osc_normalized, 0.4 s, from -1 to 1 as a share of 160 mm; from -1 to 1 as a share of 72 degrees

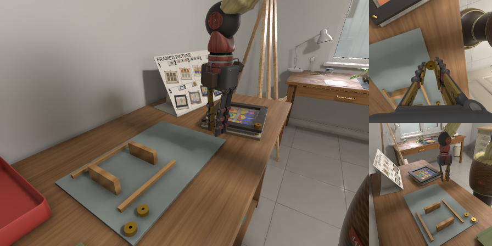R 534 -175 957, 0 1 -100, -84 54 1, 23. Base. Camera 490 336 1218, 24 -86 -44, -97 -26 -1

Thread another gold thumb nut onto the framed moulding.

[-0.309, -0.606, -0.001, 0.000, 0.002, 0.147, 0.72, 0.000, 0.000, 0.000]
